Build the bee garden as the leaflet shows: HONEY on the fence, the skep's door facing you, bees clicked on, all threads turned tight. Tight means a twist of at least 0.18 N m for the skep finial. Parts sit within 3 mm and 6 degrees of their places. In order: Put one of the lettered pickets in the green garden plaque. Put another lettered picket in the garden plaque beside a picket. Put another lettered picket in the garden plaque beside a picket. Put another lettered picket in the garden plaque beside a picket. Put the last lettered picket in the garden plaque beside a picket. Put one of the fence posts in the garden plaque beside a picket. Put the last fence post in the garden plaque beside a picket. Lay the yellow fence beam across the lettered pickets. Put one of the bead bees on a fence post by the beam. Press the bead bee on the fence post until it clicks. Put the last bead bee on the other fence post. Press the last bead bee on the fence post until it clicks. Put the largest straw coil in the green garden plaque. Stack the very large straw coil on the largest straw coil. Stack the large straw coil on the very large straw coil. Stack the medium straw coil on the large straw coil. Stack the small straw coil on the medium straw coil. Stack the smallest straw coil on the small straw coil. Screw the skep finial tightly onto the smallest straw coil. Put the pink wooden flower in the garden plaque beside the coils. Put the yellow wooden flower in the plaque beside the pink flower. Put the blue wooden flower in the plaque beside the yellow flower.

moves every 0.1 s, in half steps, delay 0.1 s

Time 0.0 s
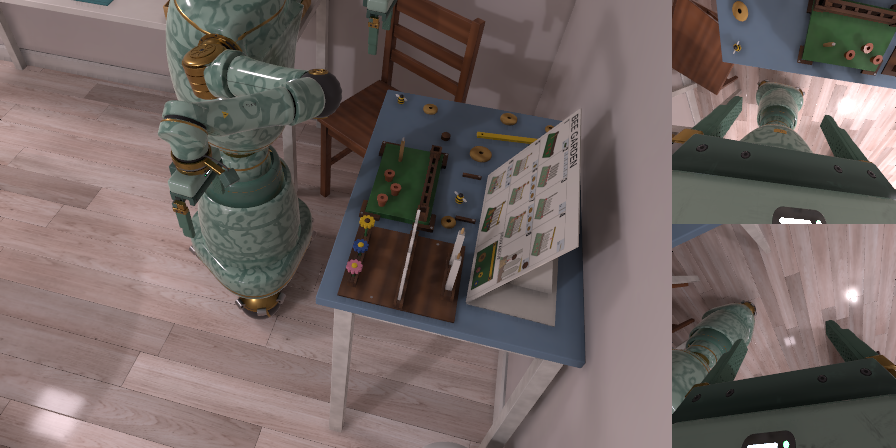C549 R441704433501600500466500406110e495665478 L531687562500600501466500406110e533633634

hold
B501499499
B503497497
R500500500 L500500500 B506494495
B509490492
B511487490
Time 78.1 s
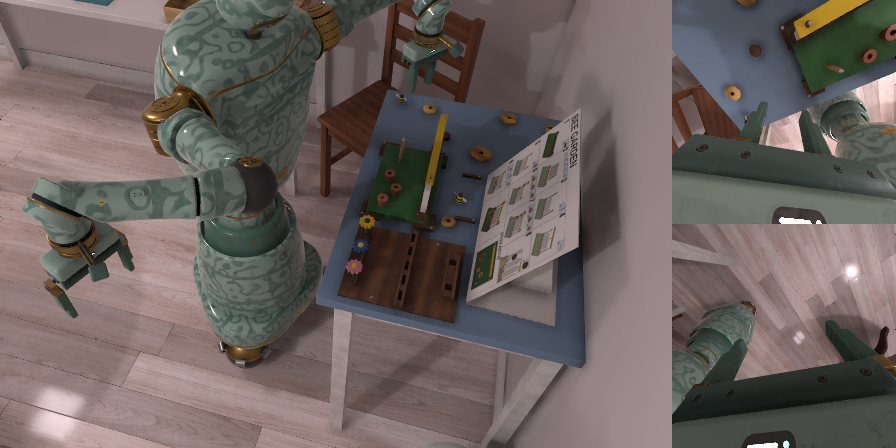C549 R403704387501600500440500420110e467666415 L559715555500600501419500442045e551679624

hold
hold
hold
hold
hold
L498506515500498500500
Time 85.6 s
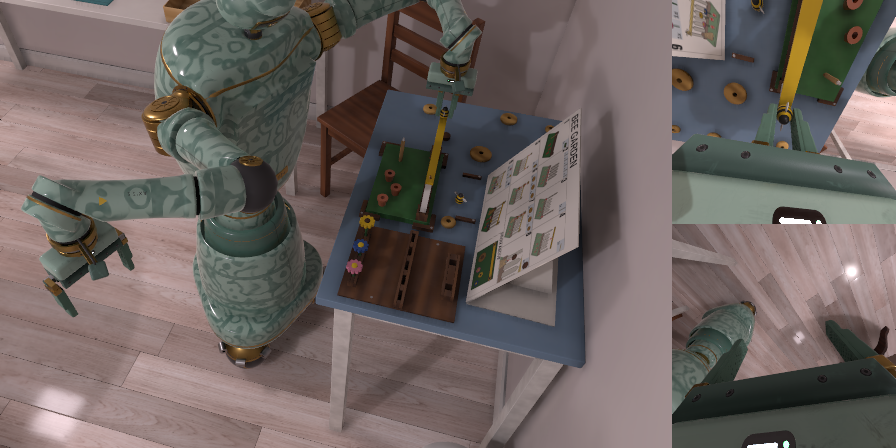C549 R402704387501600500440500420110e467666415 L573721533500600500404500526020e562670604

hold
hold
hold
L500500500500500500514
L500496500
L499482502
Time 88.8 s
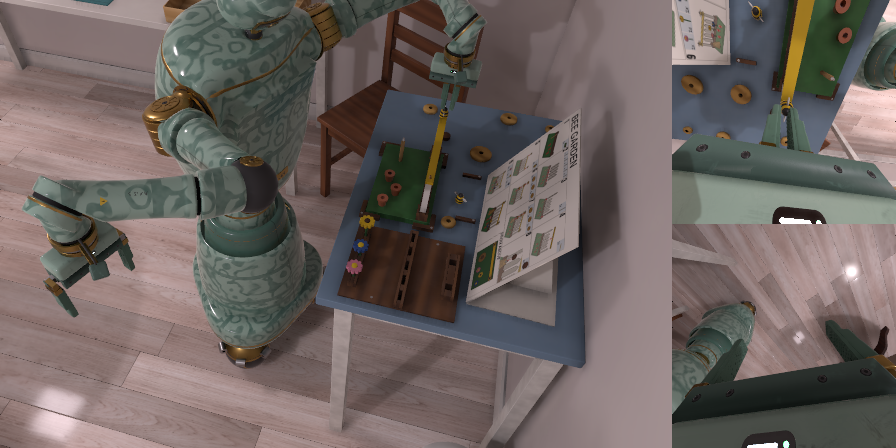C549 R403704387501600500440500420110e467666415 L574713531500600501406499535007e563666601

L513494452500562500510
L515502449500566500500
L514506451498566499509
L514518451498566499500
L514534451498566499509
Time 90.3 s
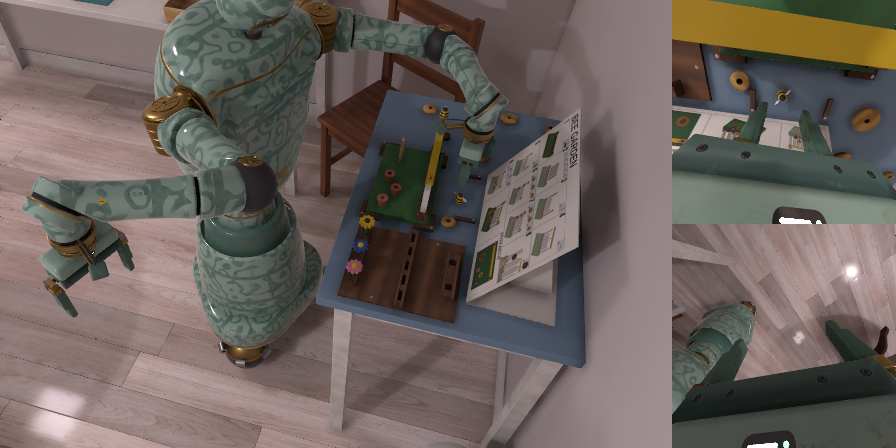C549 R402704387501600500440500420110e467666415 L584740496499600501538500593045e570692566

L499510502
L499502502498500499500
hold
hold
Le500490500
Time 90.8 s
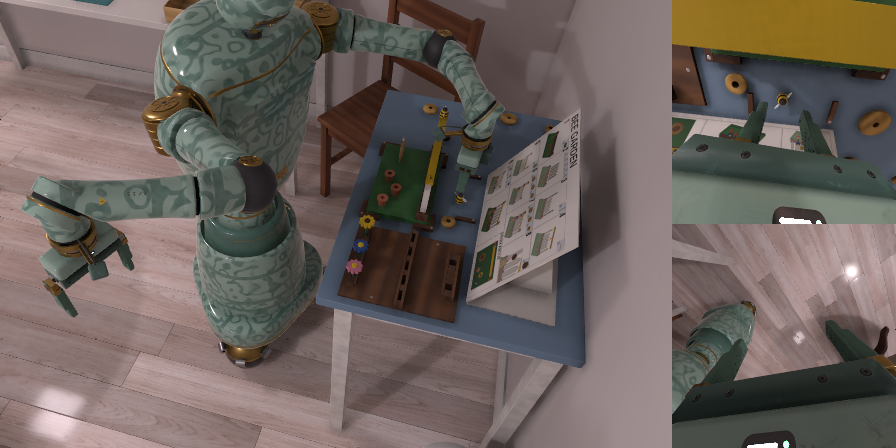C549 R402704387501600500440500420110e467666415 L584744496500600500539500592045e570694566

Le502476501
L500498500e503464502
Le503458499
Le502456497
Le500456500
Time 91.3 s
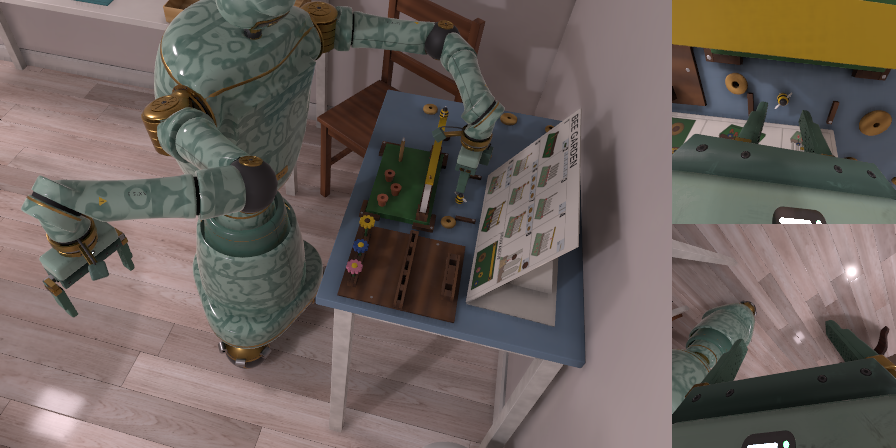C549 R402704387501600500440500420110e467666415 L584744496500600500539500592045e571687567

Le499468497
hold
hold
hold
L500506500
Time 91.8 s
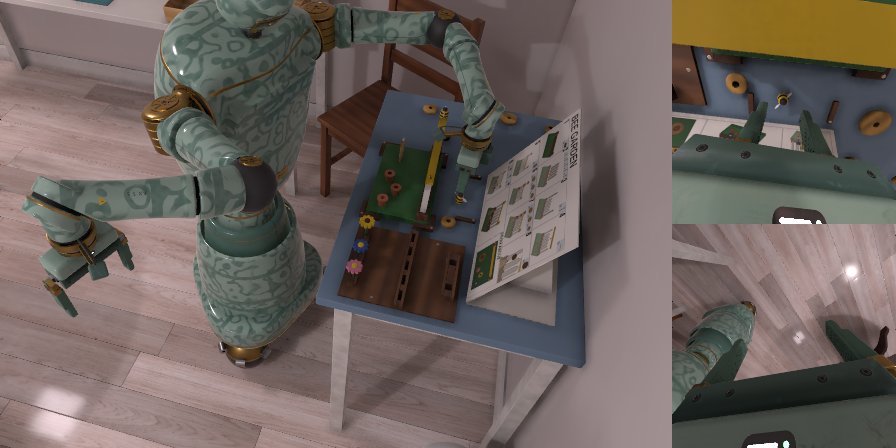C549 R402704387501600500440500420110e467666415 L584744496500600500539500592045e570681566

L497516501
L497532501
L497544501
L497548501
L500544500
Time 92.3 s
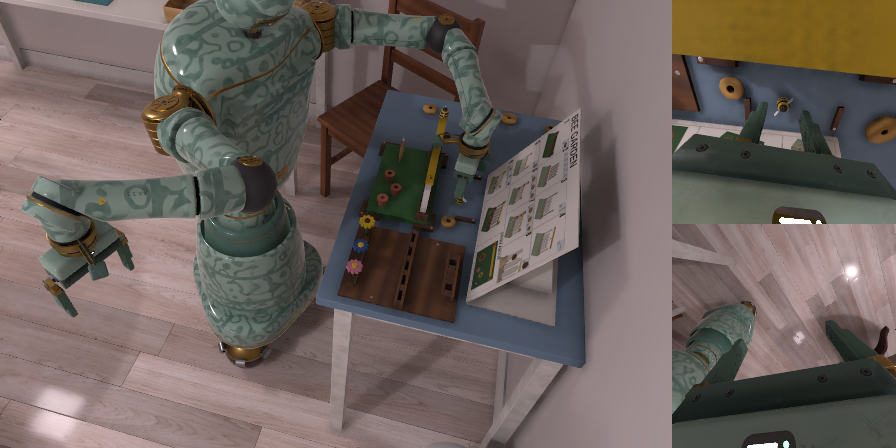C549 R402704387501600500440500420110e467666415 L583751495499600500539500592045e571685566

L500532500
L499520502500500500486
L499508502
L500502500
L500500500
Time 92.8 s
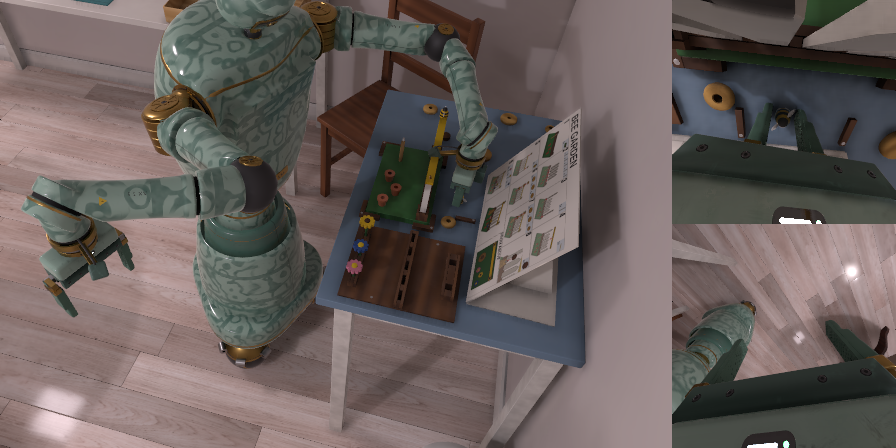C549 R402704387501600500440500420110e467666415 L583759496499600500539500592031e570689565

L499500502500500500469
hold
hold
hold
L498496499
L498484499
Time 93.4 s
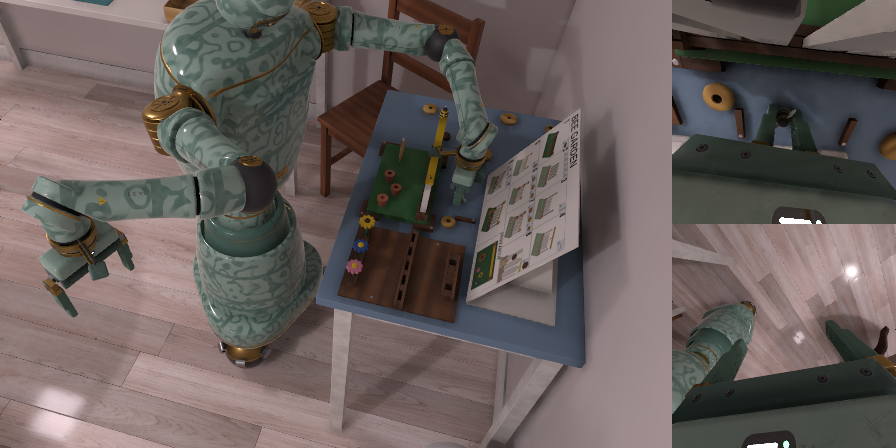C549 R402704387501600500440500420110e467666415 L584759496499600500539500592020e570689565

L497466498500502500500
L490436497500508500500
L484410491500516500500e500448496
L473398483500526500500e497440489
L463394477500536500500
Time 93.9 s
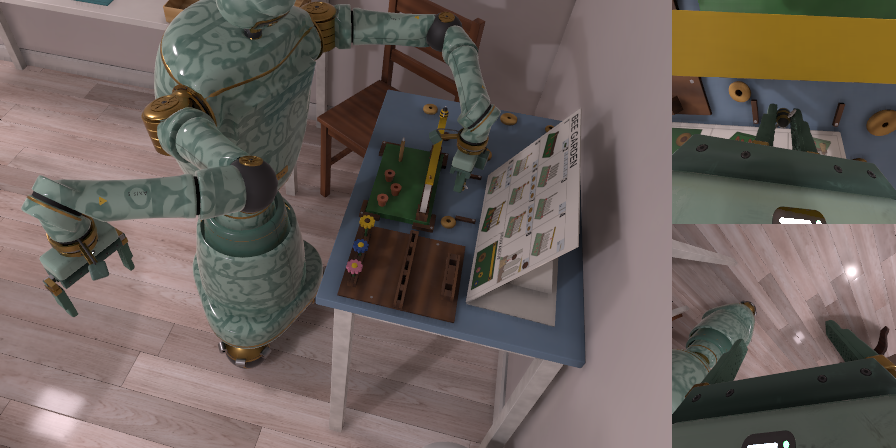C549 R402704387501600500440500420110e467666415 L581743494500600500547500588020e571682565

L457394474500540500500
L454396472502544501500
L447408468502552501500
L441420462500558500500
L444444464500554500500
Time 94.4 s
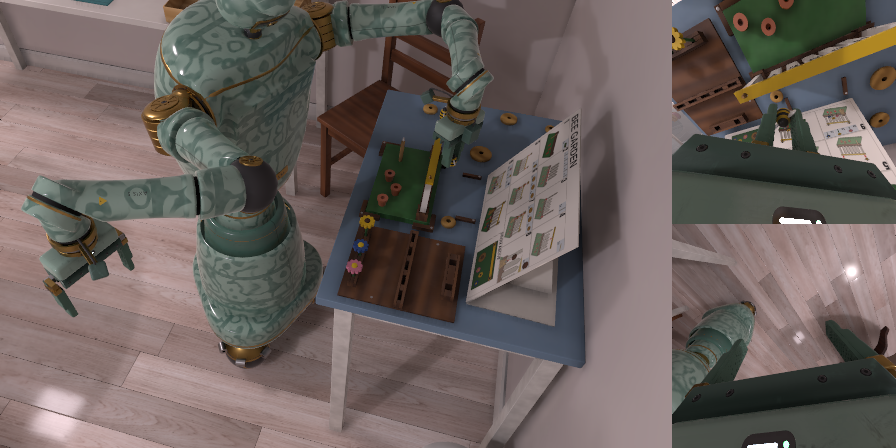C549 R402704387501600500440500420110e467666415 L568716486500600500580500560020e568668559

L452470471500546500500
L464502478499534502500
L476526486499522502500
L488532493500512500500
L495524497
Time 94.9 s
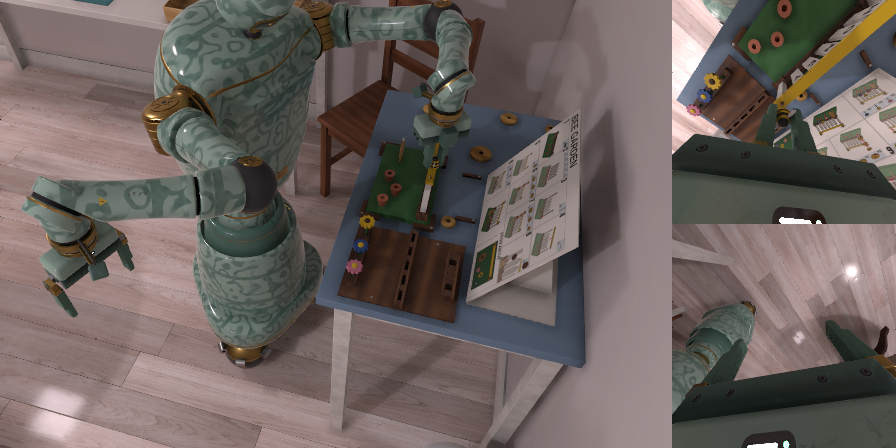C549 R402704387501600500440500420110e467666415 L558714479499600500596501530020e566667551

L497512501
hold
hold
L500498500
hold
L499502502
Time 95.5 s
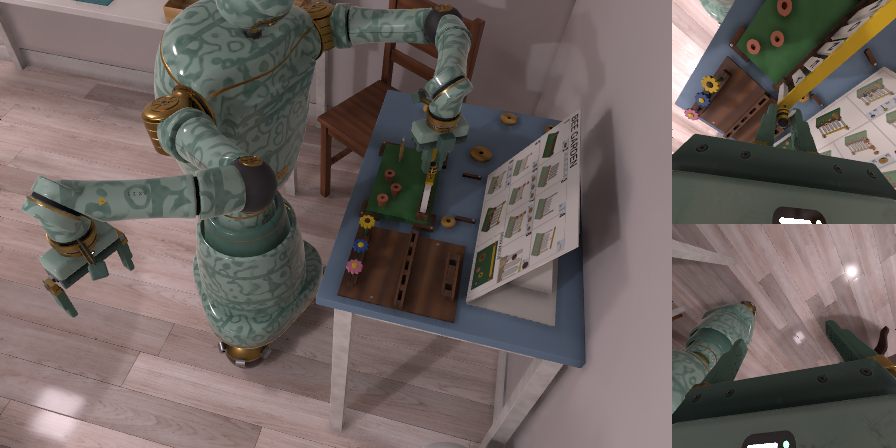C549 R402704387501600500440500420110e467666415 L558716479500600500596500529020e566669550

L499504502502500501500
L499506502
L500508500
L500508500
L499508502
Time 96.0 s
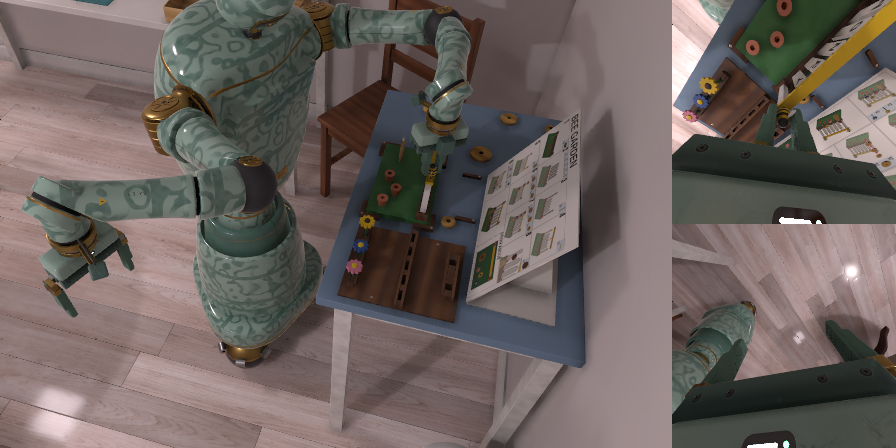C549 R402704387501600500440500420110e467666415 L558718479499600501596501529020e566670550

L499508502
L499508502
L497508501
L500508500
L500504500
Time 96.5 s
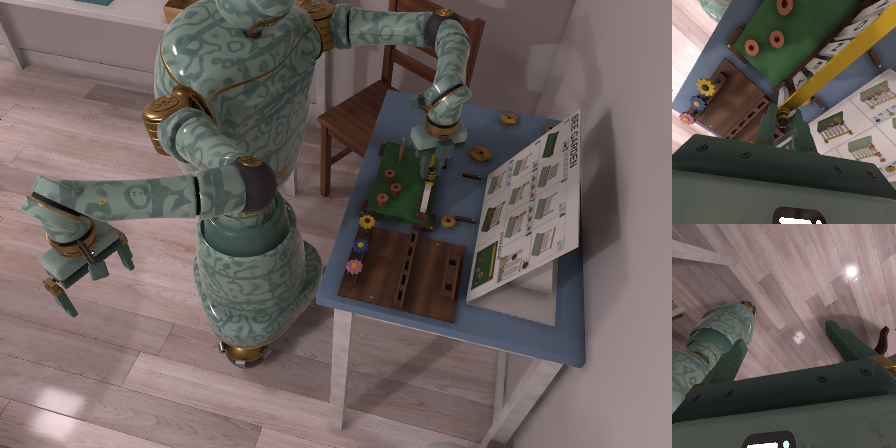C549 R402704387501600500440500420110e467666415 L558721479499600501596501529020e567672550

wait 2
L499500502500500500514
L499496502
L500484500
L500468496
L500462496
L501464498498500499500
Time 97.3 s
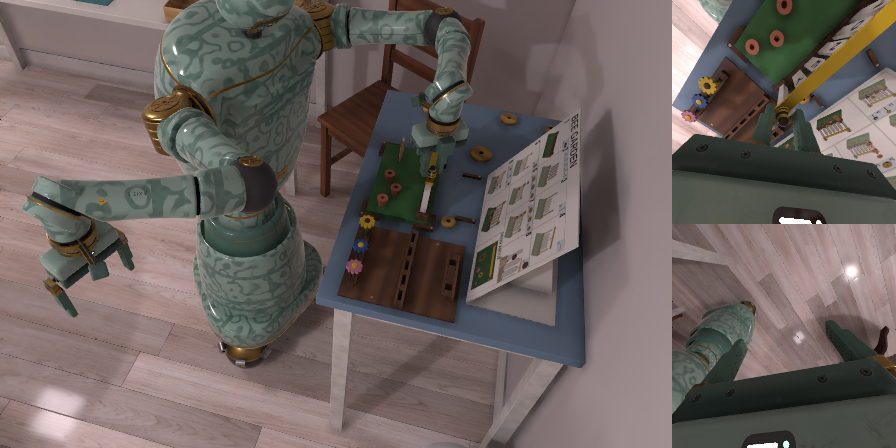C549 R402704387501600500440500420110e467666415 L558717479499600501596501529034e566670549

L500478500
hold
hold
L500500500500500500466
hold
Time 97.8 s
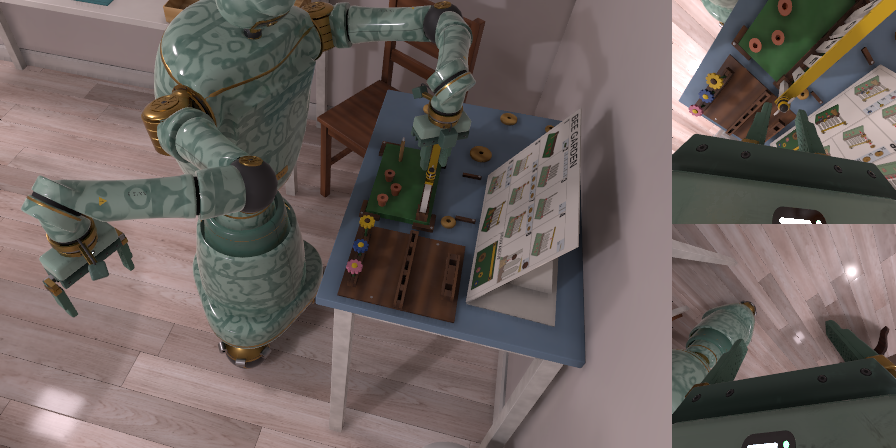C549 R402704387501600500440500420110e467666415 L558713478499600500596500529034e566667549

hold
hold
L499500502
L499504502
L499510502
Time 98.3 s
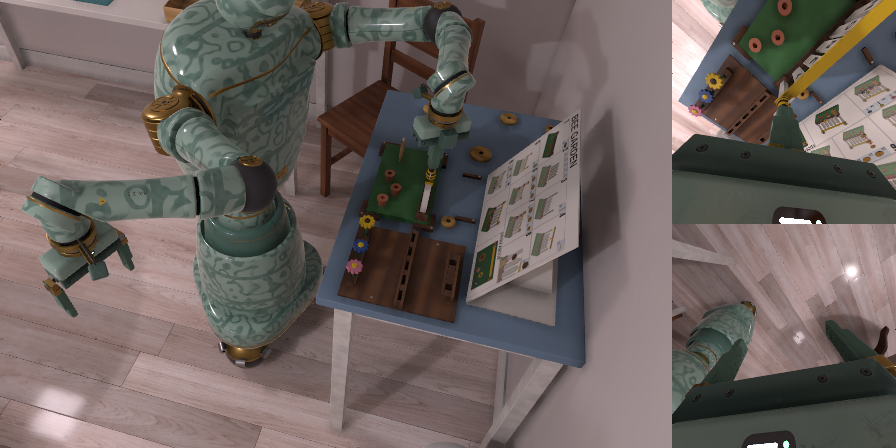C549 R402704387501600500440500420110e467666415 L558713478499600500596500529000e566667549

L500512500e500498500
L500512500
L499512502
L499516502
hold
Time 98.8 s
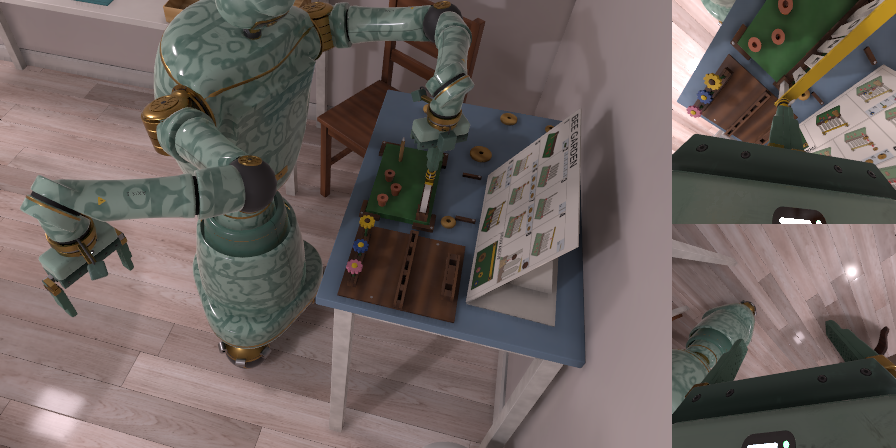C549 R402704387501600499440500420110e467666415 L558715478500600500596500529000e566668550

L502518501
hold
L501518503
hold
hold
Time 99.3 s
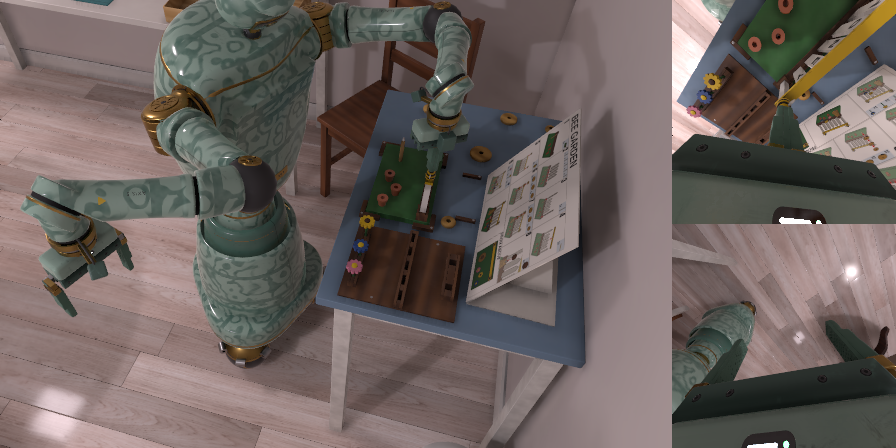C549 R402704387501600500440500420110e467666415 L558715478500600499596500529000e566668550

L504504505502496501500
L509490512502490501513
L518476524500480500500
L528466539500466500520
L541478558500450500500
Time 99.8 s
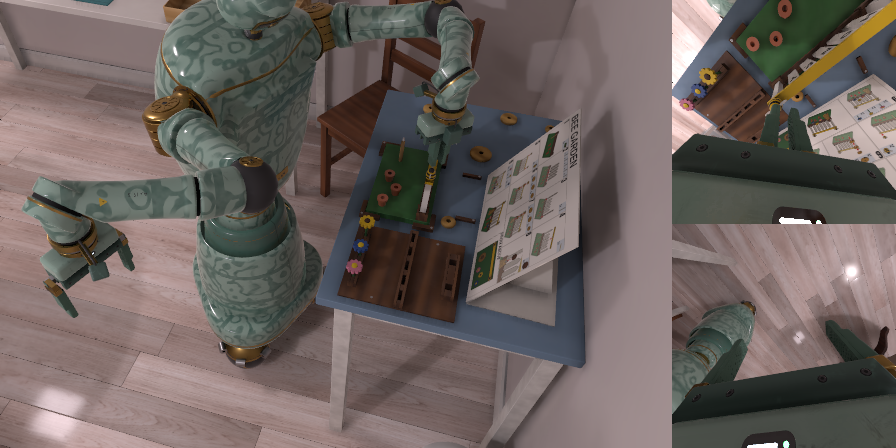C549 R402704387501600500440500420110e467666415 L561712482499600500592501540027e566666552

L551494568502438501517
L555508573502434501500
L557518574501434498518
L555528573501434498500
L555538573500434500517
